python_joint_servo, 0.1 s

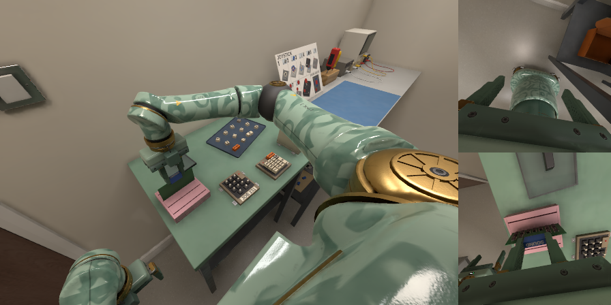R joints 89 37 -84 101 -132 113 26, 478 -160 952, -4 0 -100, 2 -100 0, 39. L joints 10 -4 -30 113 66 -158 98, 341 72 781, 0 0 -100, 0 -100 0, 110. Torso joints 317. Base. Head -44 44. Camera 133 -57 1357, 52 -50 -70, -69 -72 0
right.servo_j([1.548, 0.645, -1.473, 1.766, -2.307, 1.974, 0.450])
right.gripper.move(0.039)
left.servo_j([0.169, -0.072, -0.524, 1.969, 1.152, -2.761, 1.707])
left.gripper.move(0.110)
torso.move(0.317)
base.move(0.000, 0.000, 0.000)
head.move(-0.767, 0.769)

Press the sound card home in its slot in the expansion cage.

right.servo_j([1.570, 0.644, -1.469, 1.769, -2.294, 1.995, 0.443])
right.gripper.move(0.029)
left.servo_j([0.168, -0.072, -0.525, 1.971, 1.151, -2.761, 1.707])
head.move(-0.765, 0.769)
